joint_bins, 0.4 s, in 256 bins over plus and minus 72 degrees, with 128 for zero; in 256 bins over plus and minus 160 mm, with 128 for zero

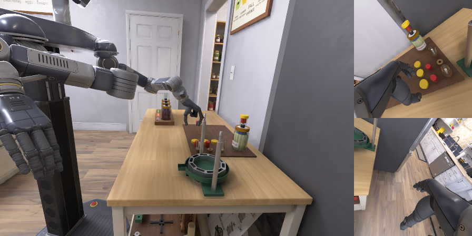R joints -11 78 84 131 -47 -107 -92, 321 -398 208, 0 0 -100, 96 -30 0, 96, tips 15 -12 123, 21 106 124, 4 106 125, -13 107 122, -28 104 102. L joints 43 67 -83 91 33 -83 68, 575 220 127, -1 0 -100, -92 -39 1, 51, tips 15 -14 124, 24 -79 126, 6 -79 125, -10 -40 66, -22 -39 59. Torso joints 593. Base. Camera 661 -646 406, -19 94 -28, 98 21 5

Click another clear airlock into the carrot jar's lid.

128 128 129 128 129 128 128 255 128 128 128 128 128 128 128 128 128 128 128 128 128 128 128 106 128 127 106 129 145 119 134 128 128 128 128 128 128 128 128 128 128 128 128 128 128 128 129 128 128 128
